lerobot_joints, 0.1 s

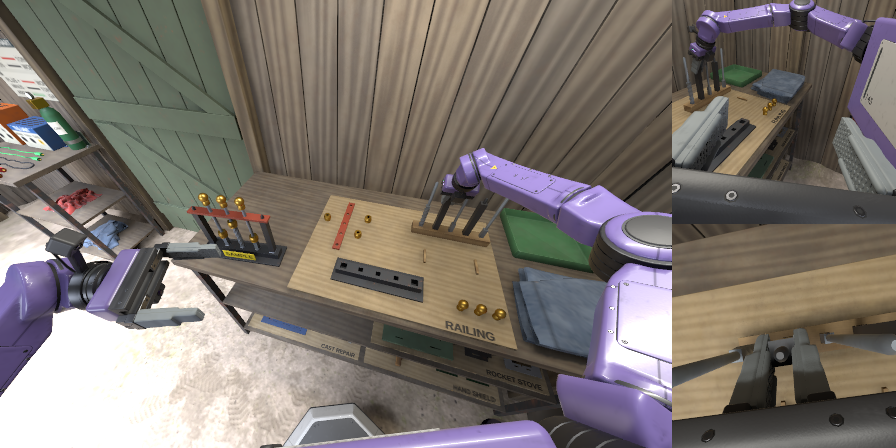R joints 109 47 54 64 77 64 21, 694 -446 185, 43 -17 -89, -35 -94 0, 19. L joints 149 116 41 136 -5 -76 132, 326 183 375, 1 -100 -7, -100 -1 -8, 94. Torso joints 816. Base. Head -5 46. Camera 130 -7 683, 69 -6 -72, -9 -100 0
{"right_j1.pos": 109.4, "right_j2.pos": 47.4, "right_j3.pos": 53.6, "right_j4.pos": 64.3, "right_j5.pos": 77.4, "right_j6.pos": 63.6, "right_j7.pos": 21.0, "right_grip.pos": 20, "left_j1.pos": 149.4, "left_j2.pos": 116.2, "left_j3.pos": 41.0, "left_j4.pos": 136.0, "left_j5.pos": -4.7, "left_j6.pos": -76.2, "left_j7.pos": 132.1, "left_grip.pos": 100, "t1.pos": 816.2, "forward.pos": 0.0, "left.pos": 0.0, "turn_left.pos": 0.0, "pan.pos": -4.9, "tilt.pos": 45.9}

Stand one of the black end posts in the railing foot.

{"right_j1.pos": 109.9, "right_j2.pos": 47.4, "right_j3.pos": 53.6, "right_j4.pos": 64.4, "right_j5.pos": 77.4, "right_j6.pos": 64.0, "right_j7.pos": 20.7, "right_grip.pos": 0, "left_j1.pos": 149.4, "left_j2.pos": 116.2, "left_j3.pos": 40.9, "left_j4.pos": 136.0, "left_j5.pos": -4.6, "left_j6.pos": -76.2, "left_j7.pos": 132.1, "left_grip.pos": 100, "t1.pos": 816.2, "forward.pos": 0.0, "left.pos": 0.0, "turn_left.pos": 0.0, "pan.pos": -5.0, "tilt.pos": 45.9}
